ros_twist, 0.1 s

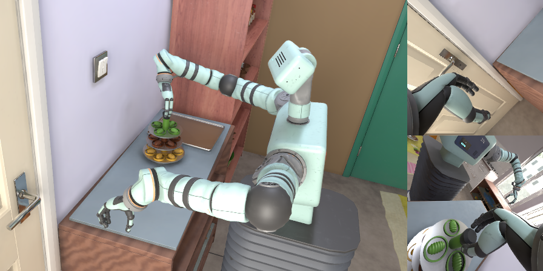R 540 -213 215, 0 1 -100, -47 88 1, 37, tips 13 14 105, 18 64 105, 4 64 105. L 440 420 197, 0 0 -100, -100 3 0, 45, tips 13 -10 105, 18 -68 106, 3 -68 106. Base. Camera 94 1142 948, 18 -85 -50, -95 -27 12

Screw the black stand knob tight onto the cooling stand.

right_twist: {linear: {x: 0.000, y: 0.000, z: 0.000}, angular: {x: 0.00, y: 0.00, z: 0.00}}
right_gripper: {position: 0.034}
right_thumb: {thumb_x: -0.002, thumb_y: 0.027, thumb_z: 0.000}
right_index: {index_x: 0.000, index_y: -0.032, index_z: 0.000}
right_middle: {middle_x: 0.000, middle_y: -0.015, middle_z: 0.001}
left_twist: {linear: {x: 0.000, y: 0.000, z: 0.000}, angular: {x: 0.00, y: 0.00, z: 0.00}}
left_gripper: {position: 0.046}
left_thumb: {thumb_x: 0.000, thumb_y: 0.000, thumb_z: 0.000}
left_index: {index_x: 0.000, index_y: 0.000, index_z: 0.000}
left_middle: {middle_x: 0.000, middle_y: 0.000, middle_z: 0.000}
cmd_vel: {linear: {x: 0.000, y: 0.000}, angular: {z: 0.00}}
